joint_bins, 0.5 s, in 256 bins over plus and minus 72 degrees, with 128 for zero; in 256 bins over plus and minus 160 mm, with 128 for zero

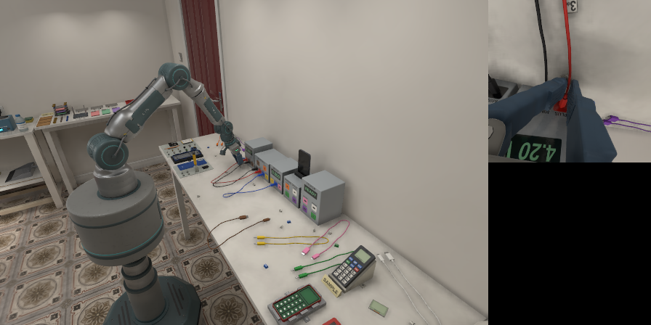R joints -12 50 98 -9 11 24, 670 135 30, 35 5 -94, 4 100 7, 7. Torso joints 224. Base. Camera 33 -1132 776, 41 78 -47, 87 -49 -5

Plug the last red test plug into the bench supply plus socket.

127 126 135 117 123 140 28 128 129 128 128
